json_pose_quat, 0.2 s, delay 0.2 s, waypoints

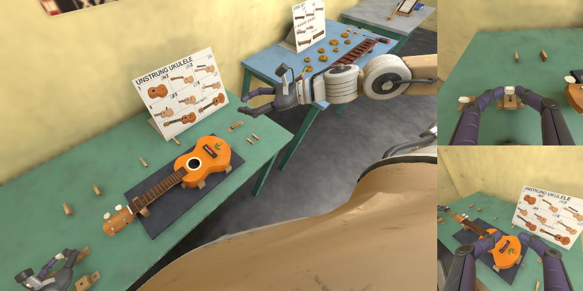R 399 -294 329, 63 62 -47, 70 -71 0, 27, tips 0 -22 146, 0 21 146. L 329 352 74, 80 19 -57, 24 -97 1, 14, tips 0 15 146, 0 -16 146. Base. Head -28 54. Camera 76 -36 685, 52 -28 -81, -47 -88 0
{"right": {"position": [0.399, -0.294, 0.329], "rotation": [0.197, -0.793, -0.326, -0.476], "gripper": 0.027, "thumb": [0.000, -0.022, 0.146], "index": [0.000, 0.021, 0.146]}, "left": {"position": [0.329, 0.352, 0.074], "rotation": [0.052, -0.881, -0.107, -0.458], "gripper": 0.014, "thumb": [0.000, 0.015, 0.146], "index": [0.000, -0.016, 0.146]}, "base": [0.000, 0.000, 0.000], "head": [-0.491, 0.945]}

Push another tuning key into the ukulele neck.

{"right": {"position": [0.399, -0.294, 0.330], "gripper": 0.026}, "left": {"position": [0.346, 0.275, 0.112], "rotation": [-0.001, -0.892, 0.079, -0.444], "gripper": 0.001, "thumb": [0.000, 0.003, 0.140], "index": [0.000, 0.003, 0.138]}}
